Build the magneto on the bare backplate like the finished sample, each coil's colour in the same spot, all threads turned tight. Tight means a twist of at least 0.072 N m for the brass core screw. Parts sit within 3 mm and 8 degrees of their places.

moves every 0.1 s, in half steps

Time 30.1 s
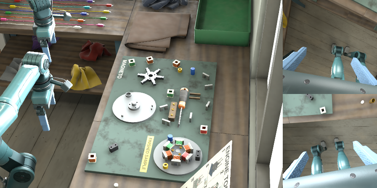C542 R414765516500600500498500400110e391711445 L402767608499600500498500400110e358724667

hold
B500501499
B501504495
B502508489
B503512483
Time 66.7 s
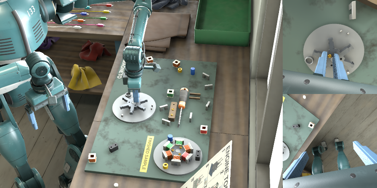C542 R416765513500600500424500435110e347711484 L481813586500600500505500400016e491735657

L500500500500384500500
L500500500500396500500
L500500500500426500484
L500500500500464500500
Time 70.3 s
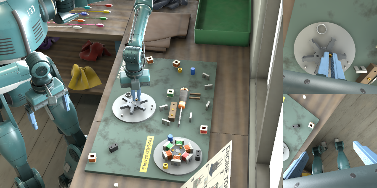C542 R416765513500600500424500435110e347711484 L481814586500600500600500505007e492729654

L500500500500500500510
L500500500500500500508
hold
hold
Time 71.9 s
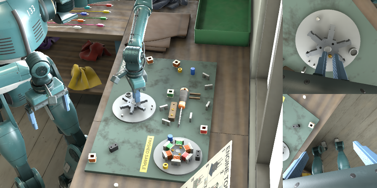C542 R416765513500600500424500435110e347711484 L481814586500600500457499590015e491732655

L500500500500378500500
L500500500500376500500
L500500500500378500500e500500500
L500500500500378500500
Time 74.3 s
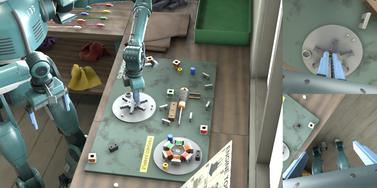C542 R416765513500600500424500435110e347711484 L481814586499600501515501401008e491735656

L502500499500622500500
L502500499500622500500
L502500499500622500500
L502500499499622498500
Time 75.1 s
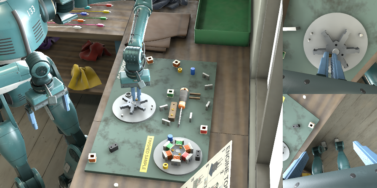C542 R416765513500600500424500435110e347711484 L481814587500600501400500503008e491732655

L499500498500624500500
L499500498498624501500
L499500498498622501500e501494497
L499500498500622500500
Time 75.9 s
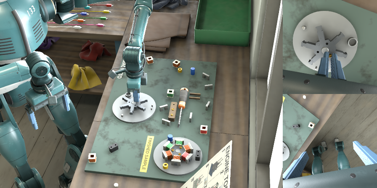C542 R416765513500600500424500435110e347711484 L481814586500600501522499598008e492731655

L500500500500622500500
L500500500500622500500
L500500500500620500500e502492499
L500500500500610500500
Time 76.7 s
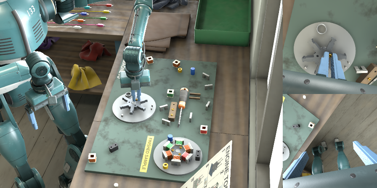C542 R416765513500600500424500435110e347711484 L481814586500600500600500504008e492729654

hold
L500500500500500500510
L500500500500500500508
hold
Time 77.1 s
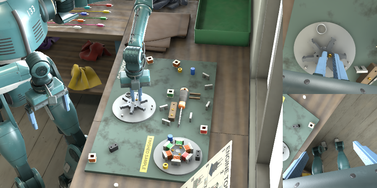C542 R416765513500600500424500435110e347711484 L481814586500600500600500504016e492729654

hold
L500500500500494500500
L500500500500464500500
L500500500500430500500
L501500502500402500500e500498500
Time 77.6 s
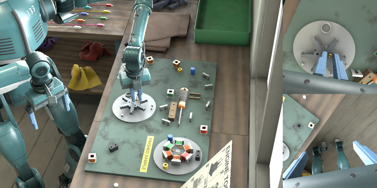C542 R416765513500600500424500435110e347711484 L481814586500600500596500528016e492730654

L501500502500386500500
L500500500500378500500
L498500501500378500500
L500500500500378500500
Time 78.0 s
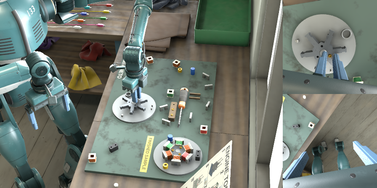C542 R416765513500600500424500435110e347711484 L481814586500600500542500591016e492731655

L500500500500378500500e500502500
L502500499500378500500
L500500500500378500500
L500500500500376500500
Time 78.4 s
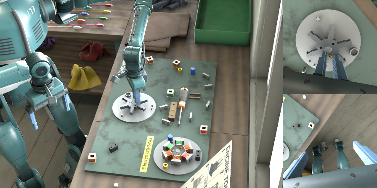C542 R416765513500600500424500435110e347711484 L481814586500600500458500591016e491732655

L500500500500378500500e500500500
L500500500500378500500
L500500500500378500500
L498500501501376502500
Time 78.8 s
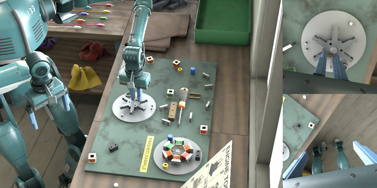C542 R416765513500600500424500435110e347710484 L481814586500600501403500525016e491732655

L500500500500376500500
L500500500500376500500e500500500
L500500500500378500500
L500498500500378500500
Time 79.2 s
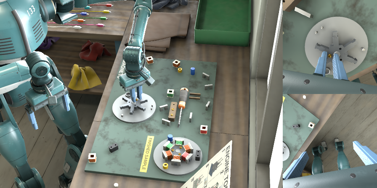C542 R416765513500600500424500435110e347710484 L481814586500600501419500441016e491733656

L500500500500378500500
L500500500500378500500
L500500500500376500500e500500500
L500500500500378500500
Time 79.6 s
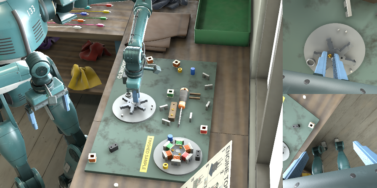C542 R416765513500600500424500435110e347711484 L481814586499600501494501400016e491734656

L499500498499380498500
L500502500500390500500
L500500500500408500484
L500500500500446500500
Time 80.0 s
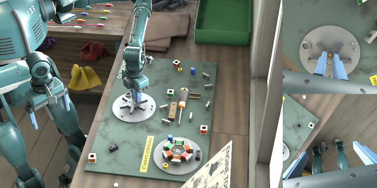C542 R416765513500600500424500435110e347711484 L481814586499600501566501425013e490735656

L500500500500480500500
hold
L500500500500506500500
L500500500499536498500
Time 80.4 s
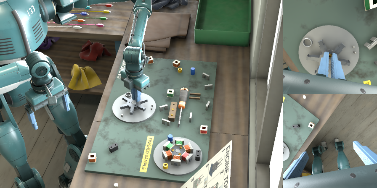C542 R416765513500600500424500435110e347711484 L481814586499600501571501430008e490736657

L500500500500570500500e502494499
L500500500500598500500
L500500500500614500500
L500500500500622500500
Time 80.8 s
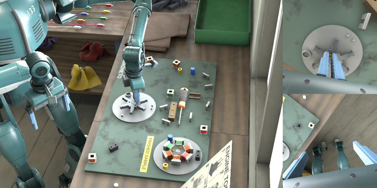C542 R416765513500600500424500435110e347711484 L481814586500600500516501401008e491735656

L500500500500622500500e502492496
L502500499500622500500
L502500499500622500500
L502500499500622500500
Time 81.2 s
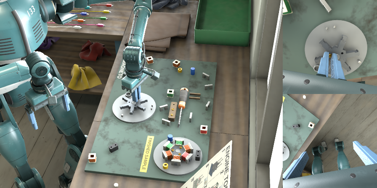C542 R416765513500600500424500435110e347711484 L481814586499600501434500425007e491734656

L502500499500622500500e502492496
L502500499500622500500
L500500500500624500500
L500500500499624498500
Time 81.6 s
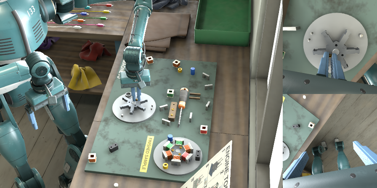C542 R416765513500600500424500435110e347711484 L481814586499600501400499503007e491733655

L500500500499622498500
L499500498500622500500e502492496
L499500498500622500500
L499500498500624500500
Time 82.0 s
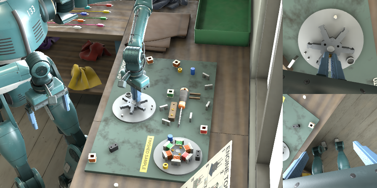C542 R416765513500600500424500435110e347711484 L481814586500600501438499579007e491732655

L500500500500624500500
L500500500500624500500e501494494
L500498500500622500500
L500498500500622500500
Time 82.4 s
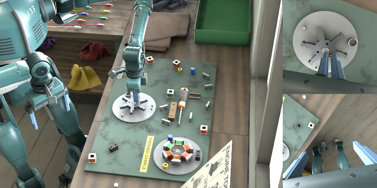C542 R416765513500600500424500435110e347711484 L481814586500600501522499598008e492731655

L500500500500622500500
L500500500500622500500
L500500500500620500500e502488496
L500500500500610500500
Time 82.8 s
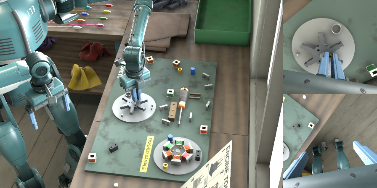C542 R416765513500600500424500435110e347711484 L481814586500600500589500547007e492730654

L502500499500592500500
L500500500500556500500
L500498500500522500500
hold
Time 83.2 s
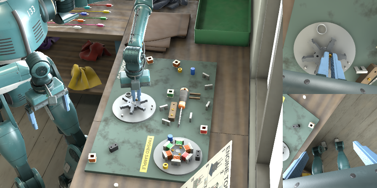C542 R416765513500600500424500435110e347711484 L481814586500600500600500504008e492729654

hold
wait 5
L500498500500500500510
L500498500500500500508
hold
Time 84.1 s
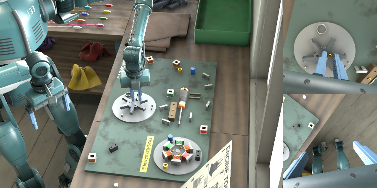C542 R416765513500600500424500435110e347711484 L481814586500600500600500504016e492729654

hold
L504494500500494500500
L511482498500484500500
L525476491500466500500
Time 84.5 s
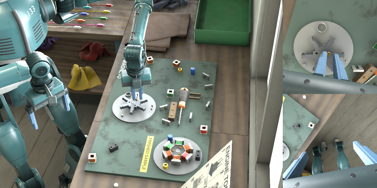C542 R416765513500600500424500435110e347711484 L483811586500600500599500512015e492728655

L546478483500446500500
L564484475500430500503
L575490473500422500500
L578494471499420498500
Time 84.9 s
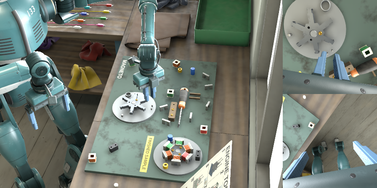C542 R416765513500600500424500435110e347711484 L496808581499600500581500559018e493728652

L579500472499420498500e508498467
L577506472500422500500
L573510474500424500500
L557514479501436497500
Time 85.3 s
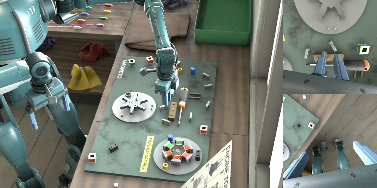C542 R416765513500600500424500435110e347711484 L512809575499600500537500593018e494729644

L539518488501452497500
L523516491499468498500
L510510496
L502504499500496500500
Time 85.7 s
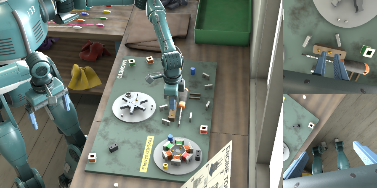C542 R416765513500600500424500435110e347711484 L516812573500600500518500598018e494731640

hold
hold
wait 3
L500502500
hold
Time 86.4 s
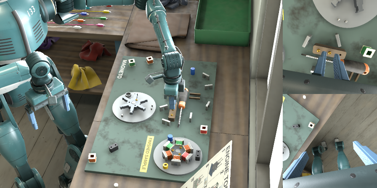C542 R416765513500600500424500435110e347711484 L516812573500600500518500598018e494731640

hold
hold
L500510500
L500518500
L500522500
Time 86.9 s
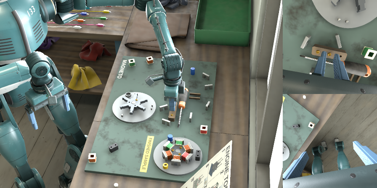C542 R416765513500600500424500435110e347711484 L516815573500600500518500598018e494732640

L500518500500500500481
hold
L500504500
hold
L500498500
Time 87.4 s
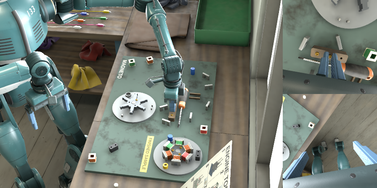C542 R416765513500600500424500435110e347711484 L516817573500600500518500598008e494733639

L500480500
L500462500500496500500e501480509
L496456500500478500500e501478509
L489464502500456500500e500482512
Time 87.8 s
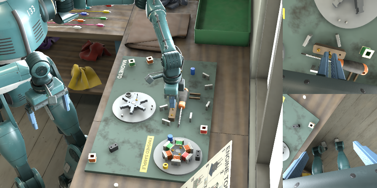C542 R416765513500600500424500435110e347710484 L516811573500600500512500599008e494730640

L480474503498436501500e499488514
L473482505498426501500
L469488503498422501500
L467492504500420500500
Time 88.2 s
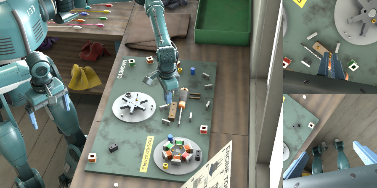C542 R416765513500600500424500435110e347710484 L510806574500600499463501593008e494728644

L467494504501420502500
L466494507501420502500
L466494507498420501500e498494513
L465496505498422501500e498492513
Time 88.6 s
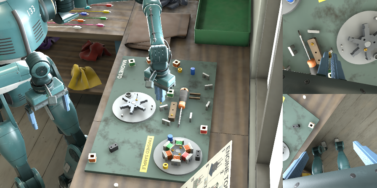C542 R416765513500600500424500435110e347711484 L503805575500600500419500558008e494728646

L464496503498422501500
L465498505501420502500
L465498505501420502500
L465500505500420500500
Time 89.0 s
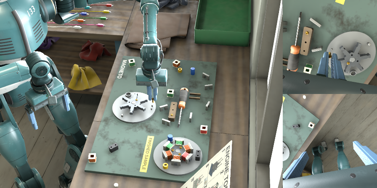C542 R416765513500600500424500435110e347711484 L496804576500600500400500505008e494728648

L464500506500420500500
L465502505500422500500e500496507
L465502505498422501500
L465502505498420501500
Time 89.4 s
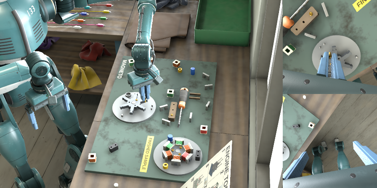C542 R416765513500600500424500435110e347710484 L489805577500600500413500451008e493728649

L466504507501420502500
L468506505501422502500
L472508503498426501500
L476510503498432501500e500502496
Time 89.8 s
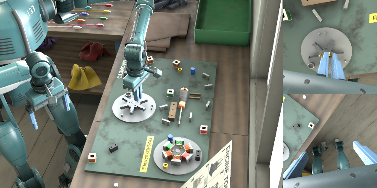C542 R416765513500600500424500435110e347711484 L482806579500600500452500412008e493730650

L483512503500444500500
L491512501500460500500
L496508500500478500500
hold
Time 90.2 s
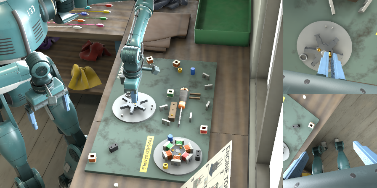C542 R416765513500600500424500435110e347711484 L480808579500600500481500402008e493730649

L500500500
hold
hold
L500502500499500503500
L500504500
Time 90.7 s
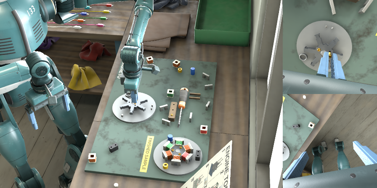C542 R416765513500600500424500435110e347711484 L480808579500600500481500402008e493730649

L500506500
L500506500
L500508500
L500508500
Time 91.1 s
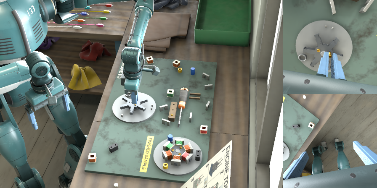C542 R416765513500600500424500435110e347711484 L480809579499600500482500402008e493731649

L500512500
L500514500
L500514500
L500512500
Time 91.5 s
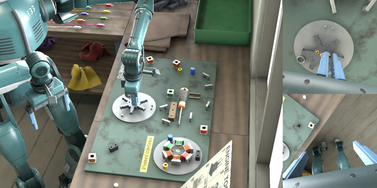C542 R416765513500600500424500435110e347711484 L480812579499600500482500402008e493732648

L500508500
L500504500
L500502500
hold
hold
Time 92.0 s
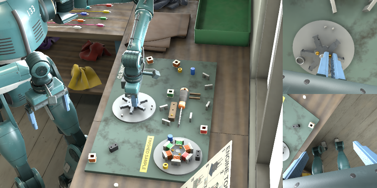C542 R416765513500600500424500435110e347711484 L480813579499600500482500402008e493732648

L500500500500534500500
L500500500500572500500
L500500500500600500500
L499500498500612500500e503490489
